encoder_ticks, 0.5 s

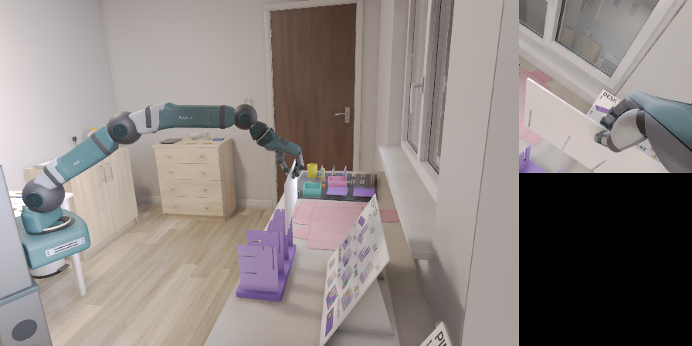R joints 46 50 44 43 18, 616 -540 346, 22 5 -97, 50 -87 7, 0, tips 15 38 124, 21 52 125, 4 52 125. Torso joints 649. Base. Camera -255 -1221 669, 70 66 -28, 67 -74 -5
2569,2612,2554,2542,2254,0,15,38,124,21,52,125,4,52,125,649,0,0,2048

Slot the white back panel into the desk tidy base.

2568,2616,2547,2545,2254,0,16,55,118,20,40,120,5,47,122,649,22,0,2039
